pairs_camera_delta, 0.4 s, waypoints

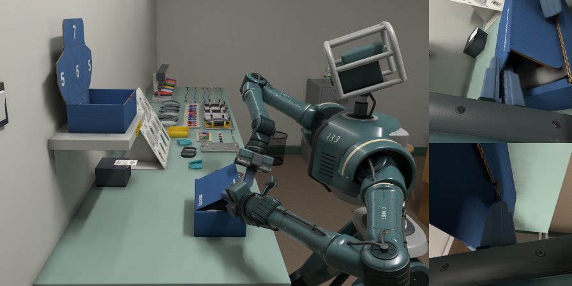R 95 146 1281, -28 94 -19, 94 31 12, 0. L 35 150 1196, -45 -8 89, 43 85 29, 5. Base. Camera 627, 2 -95 -30

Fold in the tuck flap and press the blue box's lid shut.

R: position x=+11 y=-4 z=+5 rotation rx=-2.0 ry=+0.2 rz=-2.2 | L: position x=+6 y=+13 z=+6 rotation rx=-0.2 ry=-1.2 rz=+5.6 grip=-4 | base forward=+0 left=+0 turn_left=+0.0
